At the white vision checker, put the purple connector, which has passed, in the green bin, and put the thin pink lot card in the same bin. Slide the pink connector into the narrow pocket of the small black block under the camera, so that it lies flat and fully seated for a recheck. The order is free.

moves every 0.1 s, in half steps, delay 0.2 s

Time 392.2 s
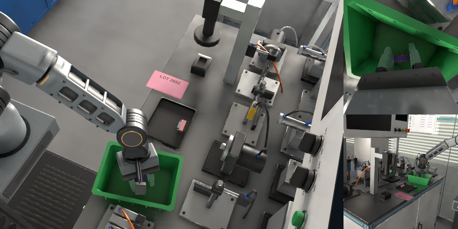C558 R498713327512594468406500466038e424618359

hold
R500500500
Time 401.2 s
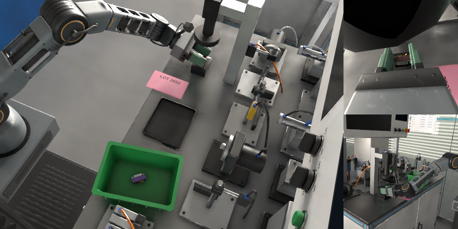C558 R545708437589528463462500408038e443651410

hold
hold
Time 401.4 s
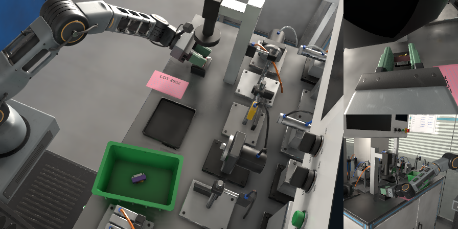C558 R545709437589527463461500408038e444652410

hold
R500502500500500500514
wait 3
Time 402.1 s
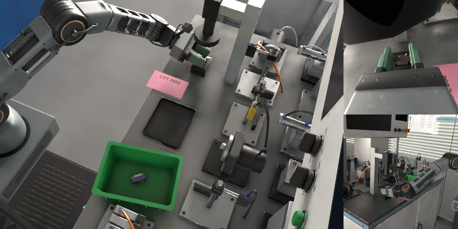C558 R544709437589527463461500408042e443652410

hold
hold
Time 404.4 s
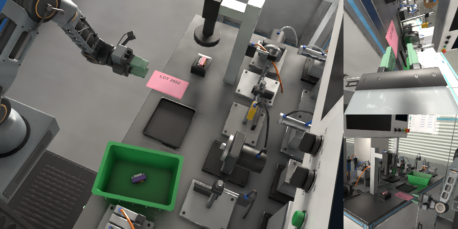C558 R494717428592500461498400494031e426640417

hold
R500500500500500500500
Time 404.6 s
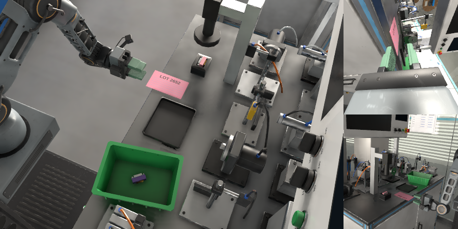C558 R492719428592500462500400500031e426641418

hold
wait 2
R504506499
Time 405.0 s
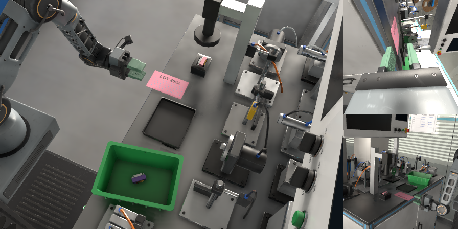C558 R492719428592500462500400500031e426641419

R511512496
R524516491
R532516487
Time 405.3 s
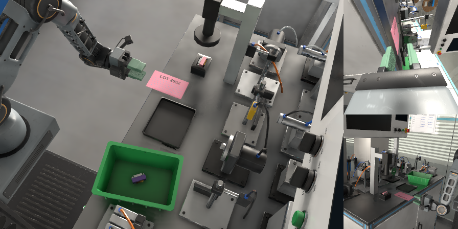C558 R493719428592500462500400500031e427642419

R533510485
R528504488
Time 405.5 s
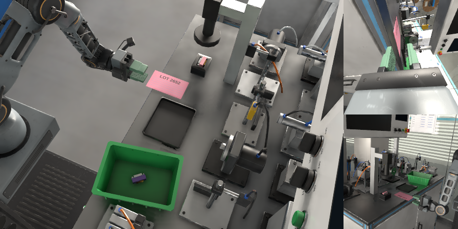C558 R495721427592500462500400500031e428643419

R524500491
R519500493
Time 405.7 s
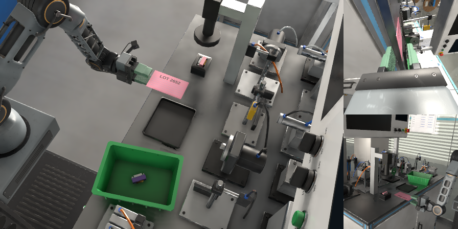C558 R499722425592500462500400500031e431645418

hold
R502500498
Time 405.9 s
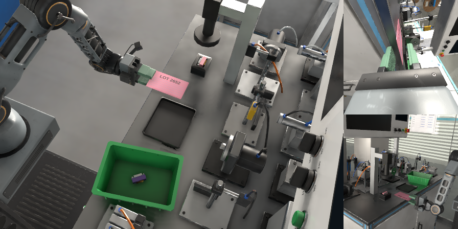C558 R502722424592500462500400500031e433645417

R500500500502500500469
hold
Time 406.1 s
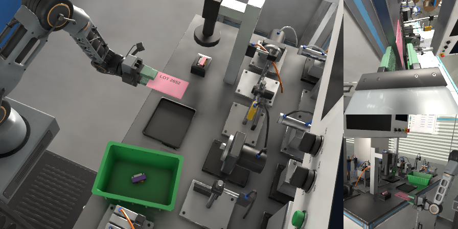C558 R503722423592500462500400500031e433645416

hold
hold
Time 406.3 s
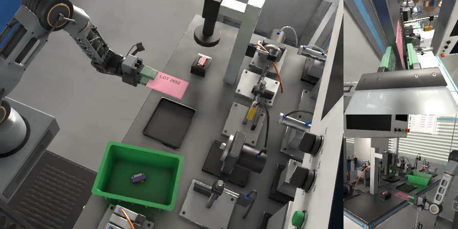C558 R503723423592500462500400500031e433645416

hold
hold
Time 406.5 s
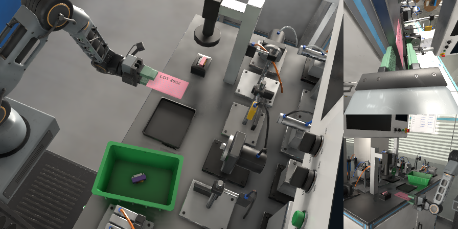C558 R503723423592500462500400499030e433645416

hold
hold
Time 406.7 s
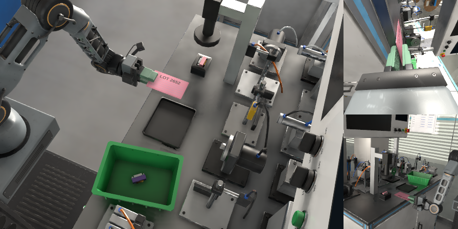C558 R503723423592500462500400499007e433645416

hold
hold
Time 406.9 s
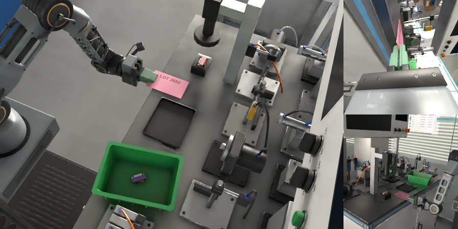C558 R503723423592500462500400499002e433645416

R500486500
R500470498
R501446490501496504500
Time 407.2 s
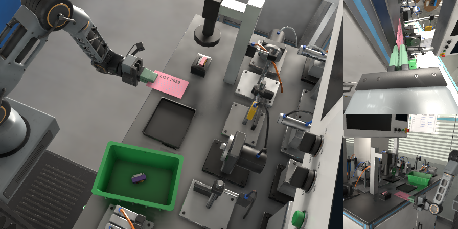C558 R503723423592500462500400499001e433645416

R504426476507492507500
R505420454514488512500
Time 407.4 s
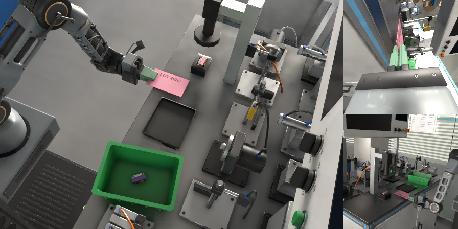C558 R503719423592500462500400500001e432643415

R507426438519484519500
R509430428521482523500
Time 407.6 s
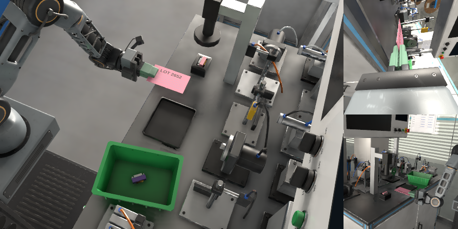C558 R503711421593504465503400497001e429635409

R507438424521482523500
R507456414518482527500
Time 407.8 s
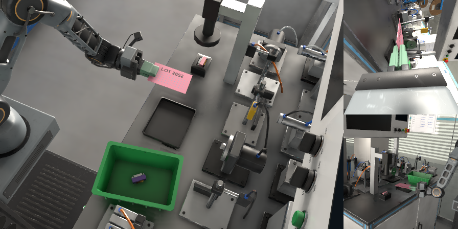C558 R504705416595510469508401492001e423625398

R504474408516484531500
R502474405512486528500
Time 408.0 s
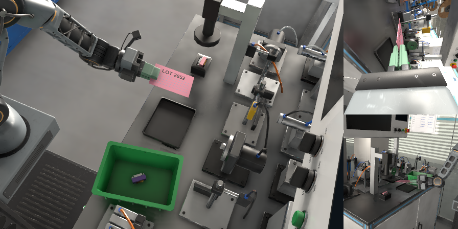C558 R505697408595521477518403486001e416617386

R500466405508488525500
R498464405506490525500
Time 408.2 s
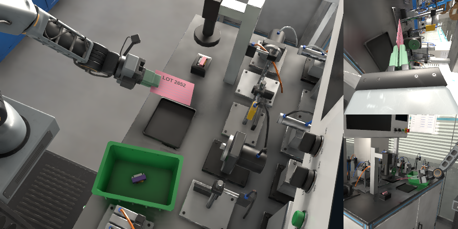C558 R506692395593535487532407480001e408612377

R495466410502492525500
R495478435499494518500
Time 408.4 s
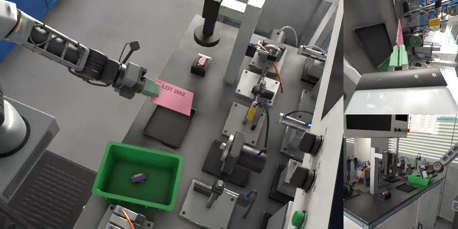C558 R506689384590544493542411479001e400610371

R497490463498496512500
R498498475499498510500
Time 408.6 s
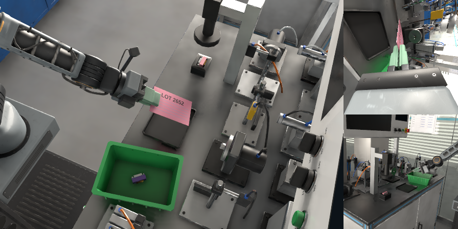C558 R506685374585552496550416480001e394610368

R499498478499500508500
R501494480499498506500
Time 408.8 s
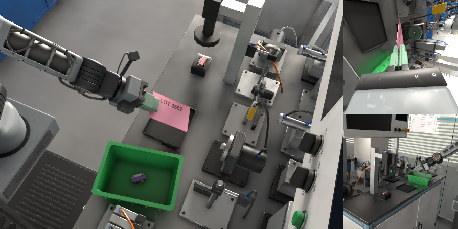C558 R505683370583556498555418482001e393610368

R501494482499498506500
R497494477497500508500
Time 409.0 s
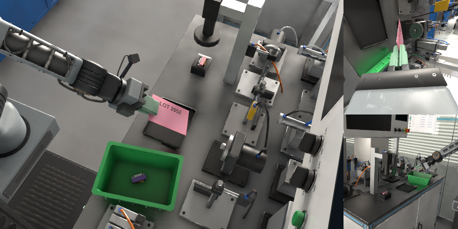C558 R505683367581558498557420482001e392610368

R496496475497500508500
R498496473497500510500
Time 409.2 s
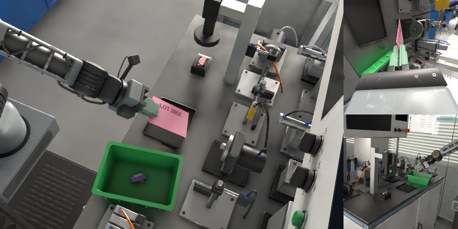C558 R505682365580560499559421483001e392609368

R493490450495498519500
R488482417491496533500
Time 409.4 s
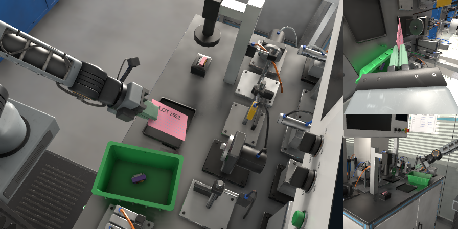C558 R505682362578562498561423484001e391609368

R483482396491502533500
R482490390494510527500
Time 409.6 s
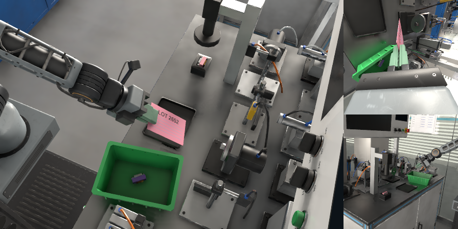C558 R504681358574567498566427486001e392609367

R485520409495510519500
R490558434496510512500
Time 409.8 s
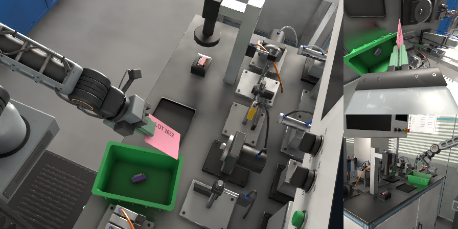C558 R502678346565576495575435489001e393610367

R495576465
R498574488
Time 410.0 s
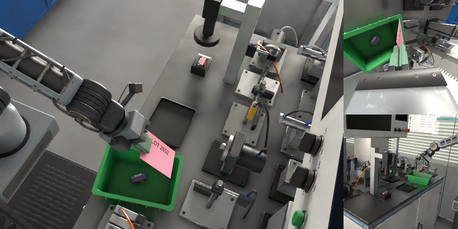C558 R501678337560580492579440487001e396610365

R498558500
R498538500
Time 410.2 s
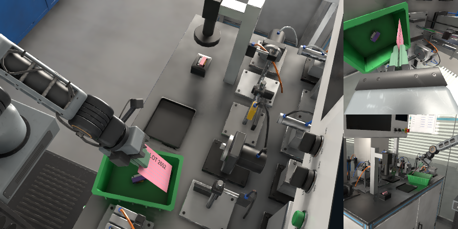C558 R500688331556582489581443485001e400611363

R500520500
R500506500
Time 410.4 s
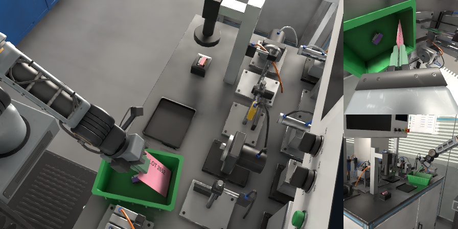C558 R500695331556582489580443485001e404611362

R500500502500500502500
hold
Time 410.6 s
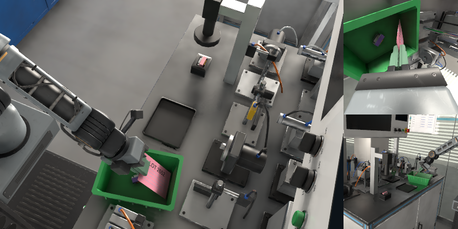C558 R500697331556582489580443485001e405611361

R500500500
R500500500500500500517
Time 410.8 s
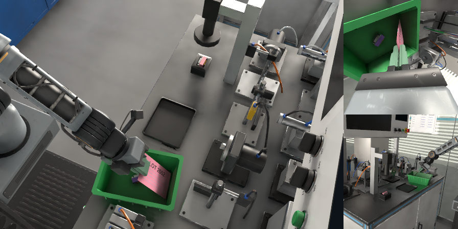C558 R500698331556582489581443485001e405611362

R500500500
hold
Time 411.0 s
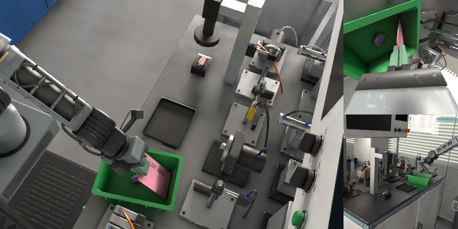C558 R500698331556582489581443485001e405611362

hold
hold
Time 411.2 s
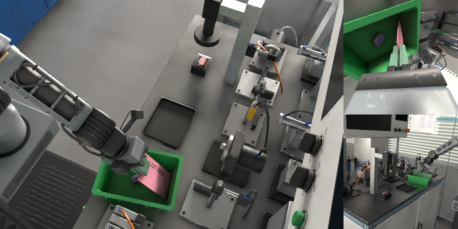C558 R500698331556582489581443485007e405611361

hold
R500500500500500500504
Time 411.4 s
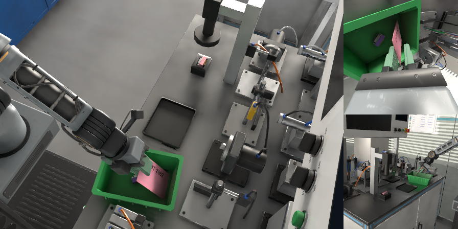C558 R500698331556582489581443485018e405611361

R496508501
R490518502500500500527
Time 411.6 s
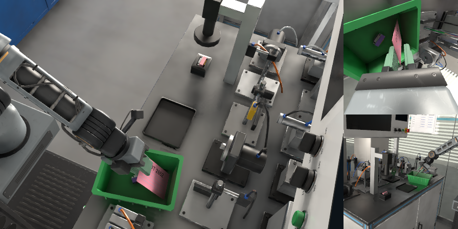C558 R500698331556582489581443485018e405611361

R488530502
R488536502500500500540
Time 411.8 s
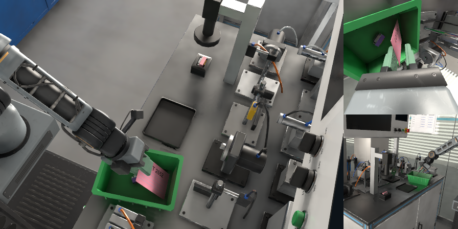C558 R500698331556582489581443485022e405611361

R488538502500500500535
R488532502500500500527
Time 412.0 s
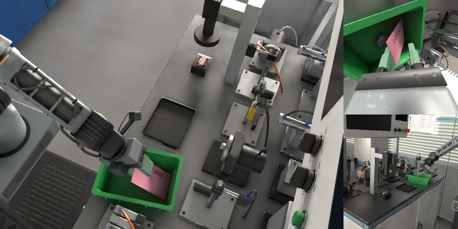C558 R499700331556582489581443485036e405612361

R481506503
R477472505500500500514
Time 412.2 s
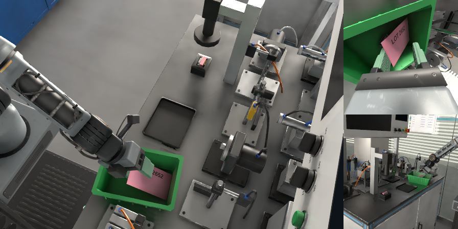C558 R497706331556582489581443485058e407612361

R486438502
R502416498500500500505
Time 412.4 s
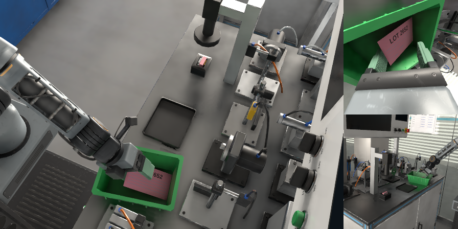C558 R496708332556582489581443485072e406612361

R512410498
R512412498
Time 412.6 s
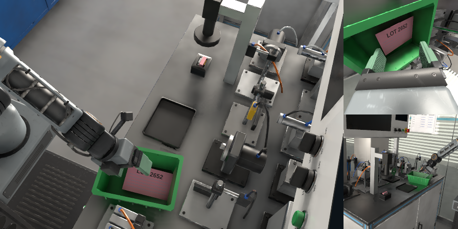C558 R493700332556582489581443485081e401611363

R510432499
R506458499
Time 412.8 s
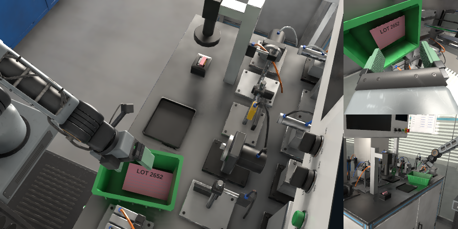C558 R494690332556582489581443485086e396610365

R504480499
R502492500500500500503
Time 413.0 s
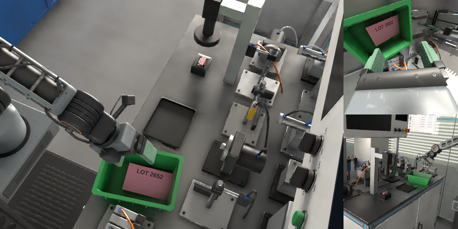C558 R495682332556582489581443485086e394610366

R500500500
hold
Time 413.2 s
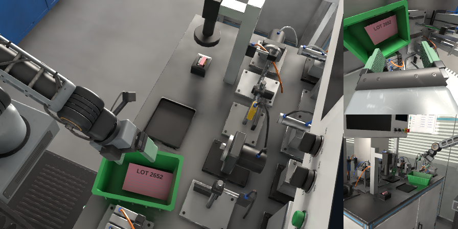C558 R496680332556582489581443485086e394610366

hold
R500502500500500500503
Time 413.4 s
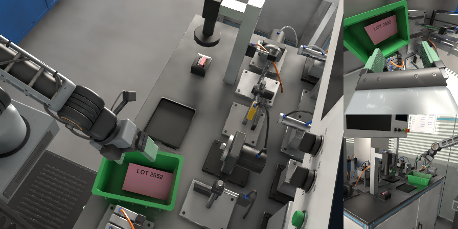C558 R496680332556582489581443485086e393610366

hold
R500500500
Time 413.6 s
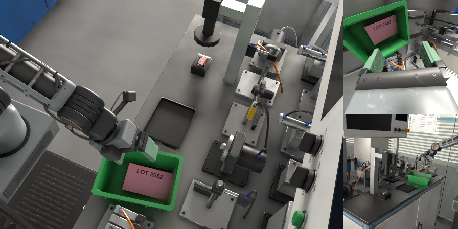C558 R496680332556582489581443485089e394610366

hold
hold
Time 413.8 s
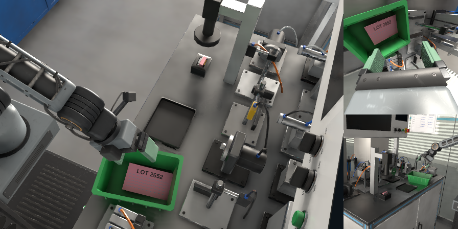C558 R496680332556582489581443485089e394610366

hold
hold
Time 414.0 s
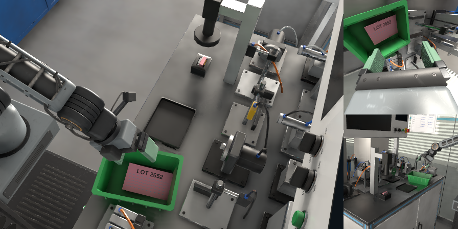C558 R496680332556582489581443485089e394610366

hold
hold
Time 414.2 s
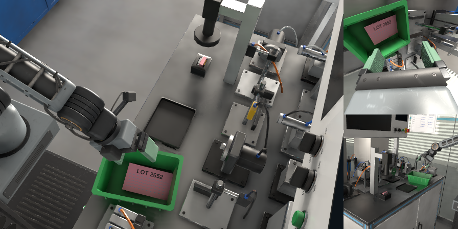C558 R496680332556582489581443485089e394610366

hold
hold
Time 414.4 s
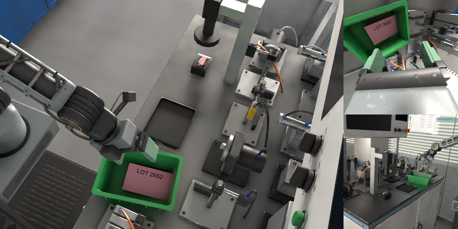C558 R496680332556582489581443485089e394610366

done
